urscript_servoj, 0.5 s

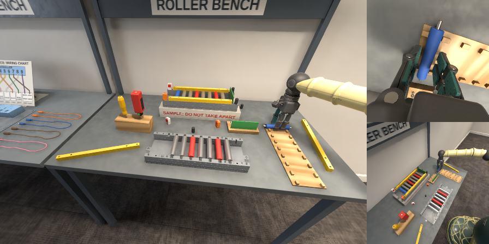R joints 107 42 68 77 105 83 -66, 886 -321 45, -2 0 -100, -99 -13 2, 35. Torso joints 530. Base. Camera 135 20 543, 77 20 -61, 25 -97 0
servoj([1.8627, 0.7307, 1.1810, 1.3520, 1.8309, 1.4489, -1.1452])
rq_move(175)
set_torso([0.530])
set_base([0.000, 0.000, 0.0000])

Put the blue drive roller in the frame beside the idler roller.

servoj([1.8471, 0.7327, 1.1739, 1.3581, 1.8218, 1.4262, -1.1418])
set_base([0.000, 0.000, 0.0003])
